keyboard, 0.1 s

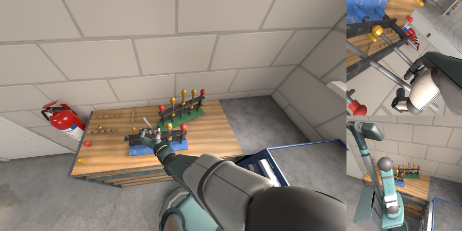R -114 510 297, -4 11 99, -98 18 -6, 13, tips 18 27 107, 17 66 108, 6 44 74. Base. Head 53 54. Camera 763, 0 81 58, 100 0 0

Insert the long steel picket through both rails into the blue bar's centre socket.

> a1 r8 w1
